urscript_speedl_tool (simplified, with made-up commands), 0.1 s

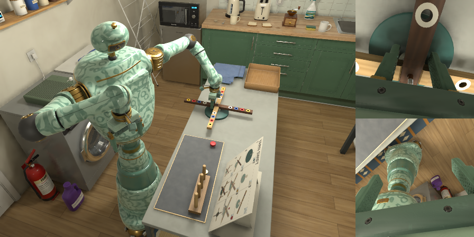R -214 685 678, 0 100 0, -69 0 -72, 110. L 212 1063 1383, -1 100 1, 33 0 94, 46. Base. Camera 1127, -2 65 76, 100 3 0

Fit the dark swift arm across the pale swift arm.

right: speedl(in_tool([0.000, 0.000, 0.000, 0.00, 0.00, 0.00]), a=5)
right: rq_move(0)
left: speedl(in_tool([0.000, 0.000, 0.000, 0.00, 0.00, 0.00]), a=5)
left: rq_move(149)
set_base([0.000, 0.000, 0.00])
